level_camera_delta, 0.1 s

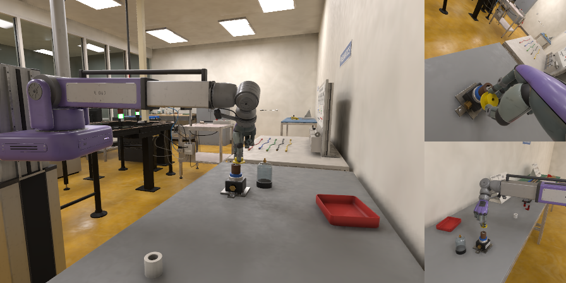R 90 173 826, -1 100 0, 4 0 100, 20, tips 15 29 122, 24 63 123, 6 64 122, -8 29 64, -17 31 56. Base. Camera 312, 0 14 99, 100 1 0

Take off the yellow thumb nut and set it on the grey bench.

R502513481500520499485t502515495i498492498m500495498r500500498l501500501 B500500500
